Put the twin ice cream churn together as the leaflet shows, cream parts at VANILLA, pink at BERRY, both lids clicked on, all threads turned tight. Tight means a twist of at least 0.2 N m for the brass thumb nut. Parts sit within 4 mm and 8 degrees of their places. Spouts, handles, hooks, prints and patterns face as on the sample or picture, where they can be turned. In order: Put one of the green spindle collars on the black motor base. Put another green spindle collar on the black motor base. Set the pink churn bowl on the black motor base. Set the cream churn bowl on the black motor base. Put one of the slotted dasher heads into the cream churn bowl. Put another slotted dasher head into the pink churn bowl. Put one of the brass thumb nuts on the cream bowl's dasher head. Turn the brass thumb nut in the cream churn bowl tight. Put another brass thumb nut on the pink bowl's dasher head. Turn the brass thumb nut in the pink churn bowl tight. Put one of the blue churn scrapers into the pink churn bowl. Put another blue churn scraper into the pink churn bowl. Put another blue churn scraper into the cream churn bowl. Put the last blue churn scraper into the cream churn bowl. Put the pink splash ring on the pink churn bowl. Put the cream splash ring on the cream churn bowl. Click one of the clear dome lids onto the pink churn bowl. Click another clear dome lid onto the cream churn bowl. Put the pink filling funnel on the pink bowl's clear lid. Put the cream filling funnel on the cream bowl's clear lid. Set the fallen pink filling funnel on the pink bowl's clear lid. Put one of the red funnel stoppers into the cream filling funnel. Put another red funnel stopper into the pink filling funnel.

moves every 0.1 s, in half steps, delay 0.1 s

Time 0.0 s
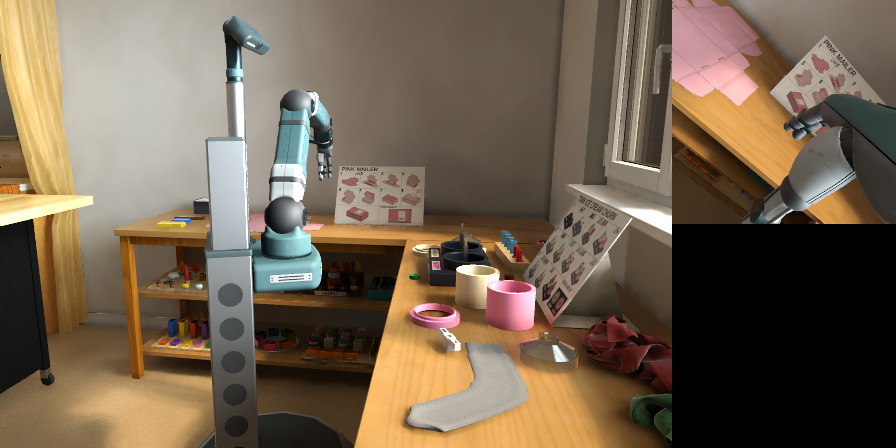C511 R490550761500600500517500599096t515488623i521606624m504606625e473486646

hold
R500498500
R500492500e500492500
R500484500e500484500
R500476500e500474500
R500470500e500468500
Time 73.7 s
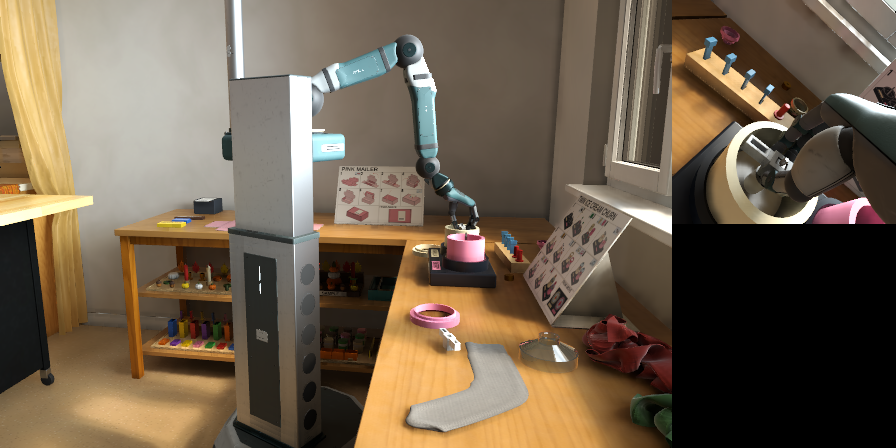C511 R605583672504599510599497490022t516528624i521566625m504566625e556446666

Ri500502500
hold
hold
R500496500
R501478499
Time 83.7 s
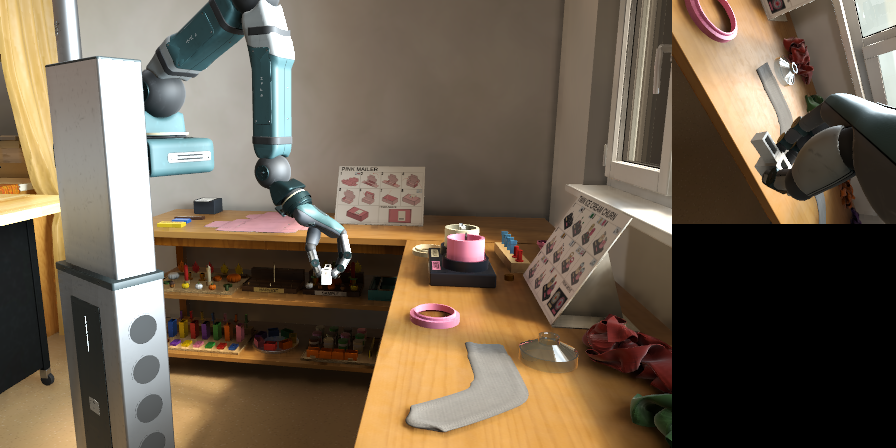C511 R491571505498592461600499493014t515532624i521562625m504562625e458432526

R457484491
R481494494500504500500
hold
hold
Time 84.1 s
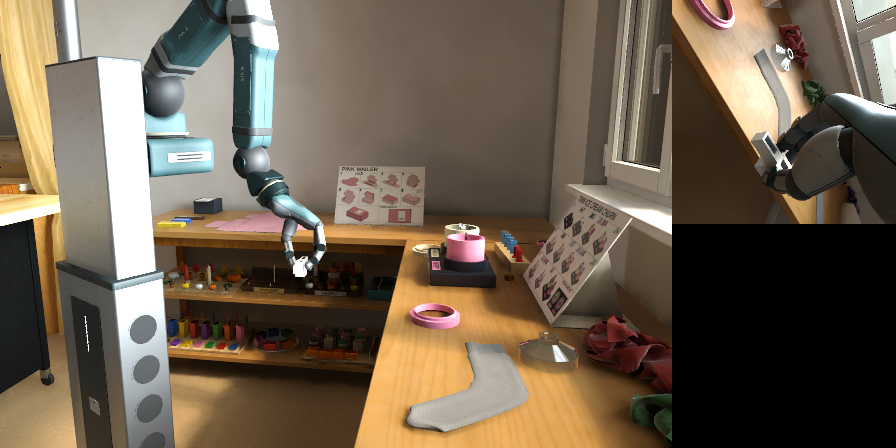C511 R483568504495592461599500488014t515533624i521562625m504562625e455429525

hold
B501500500
B506500500
B513500499
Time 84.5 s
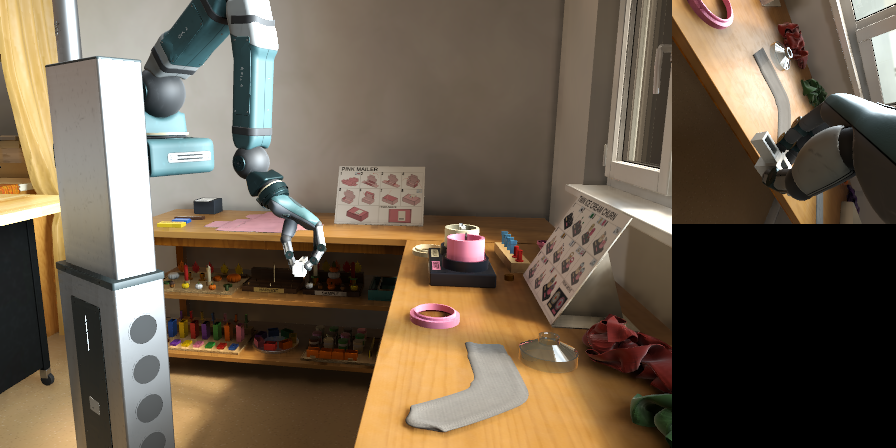C511 R483568504495592461599500488014t515533624i521562625m504562625e456429525

B520500499
B526500498
B532500498
B538500498
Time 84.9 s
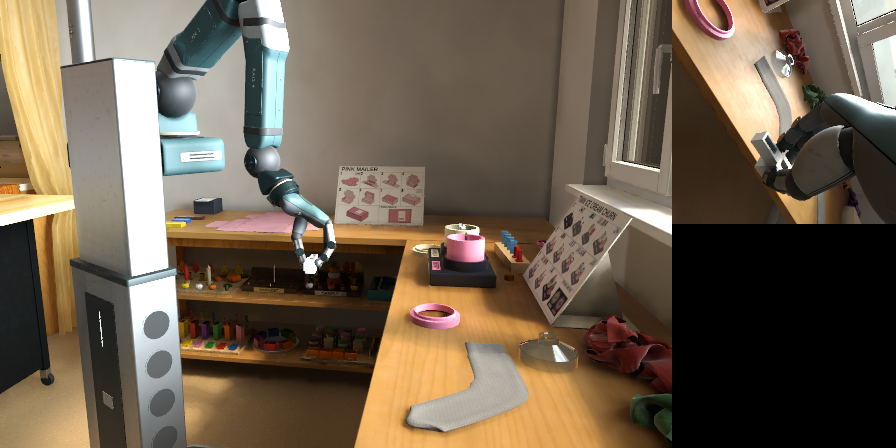C511 R490568512495592461599500487014t515533624i521562625m504562625e463429533

B543500497
B549500497
B554500496
B558500496
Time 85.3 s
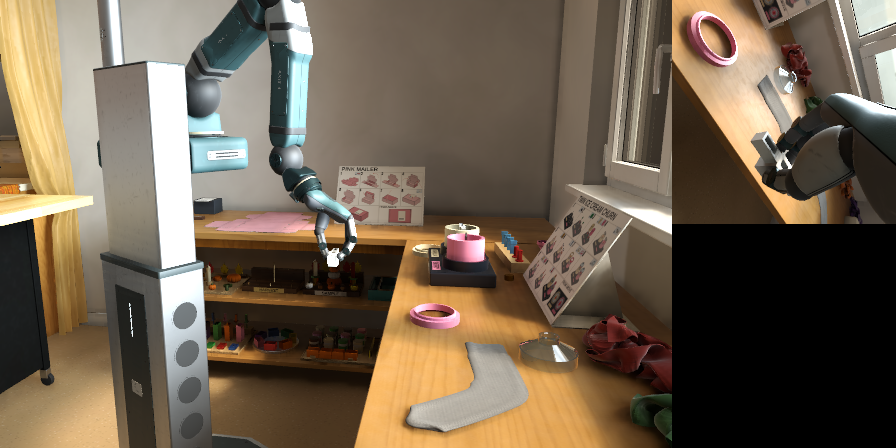C511 R503568527495592461599500487014t515533624i521562625m504562625e476429548

B562500496
B566500496
B569500495
B571499495
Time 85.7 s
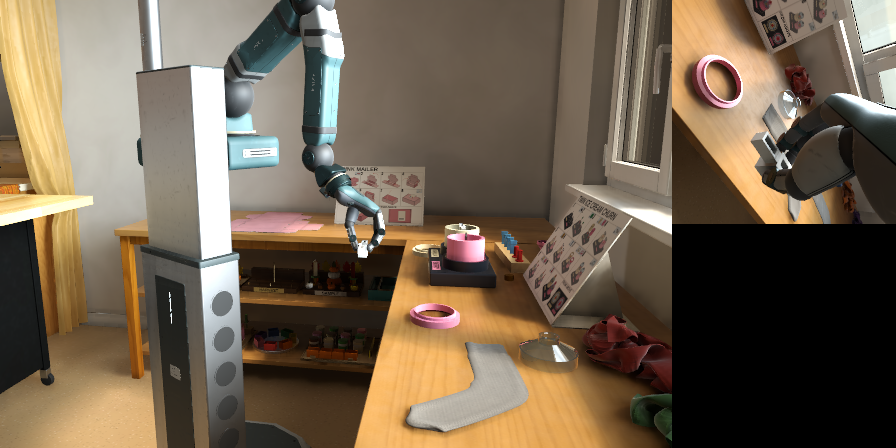C511 R521568547494592461599500485014t515533624i521562625m504562625e494429568

B573499495
B573500496
B574500497
B574500496
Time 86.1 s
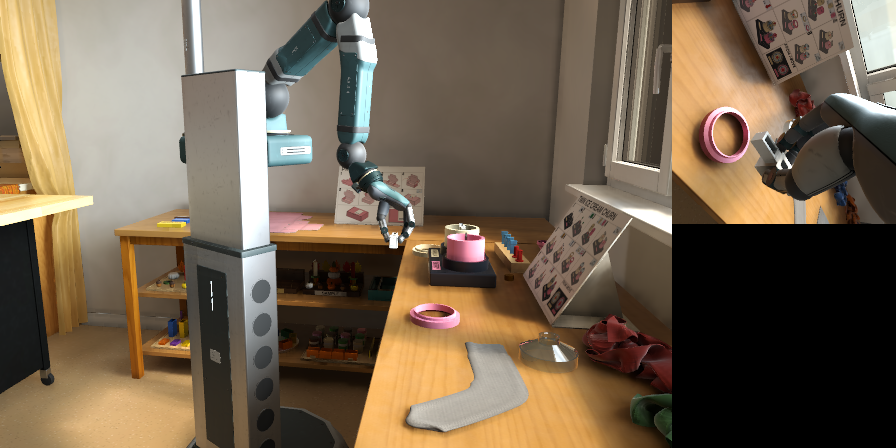C511 R541568569494592462599500484014t515533624i521562625m504562625e515429591

B573500495
B571499495
B570499495
B568500497
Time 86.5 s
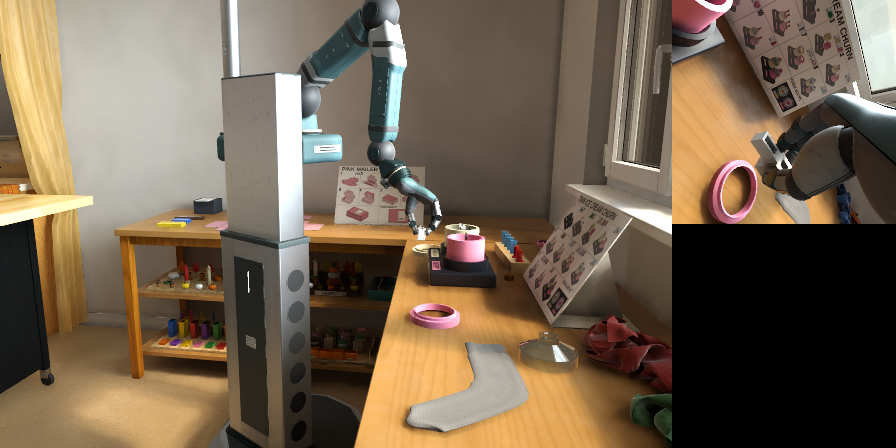C511 R562568590493592462598500482014t515533624i521562625m504562625e535429612

B564500498
B560500496
B556500496
B552500497
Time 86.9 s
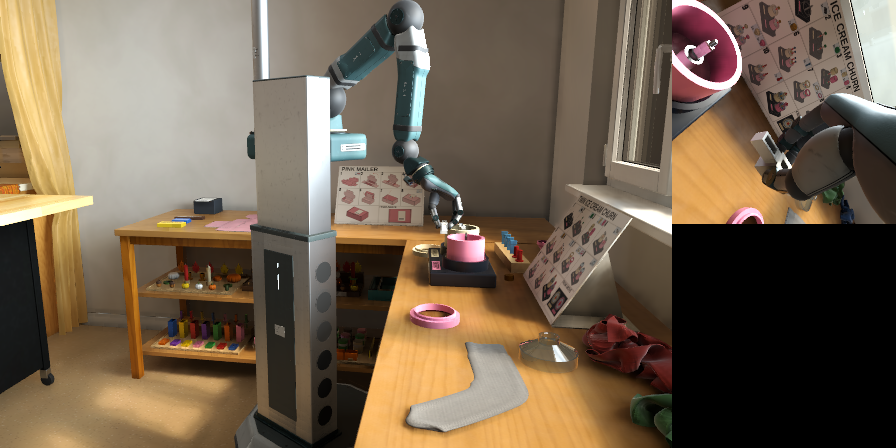C511 R579568608493592462598500482014t515533624i521562625m504562625e553429631

B547500496
B541500497
B535500497
B529500498
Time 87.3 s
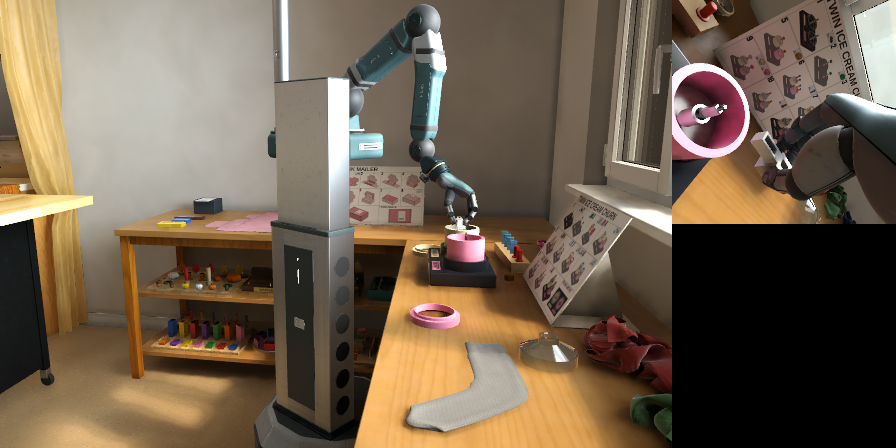C511 R592568620492592462598500481014t515533624i521562625m504562625e566429643

B523500498
B516500499
B509500500
hold
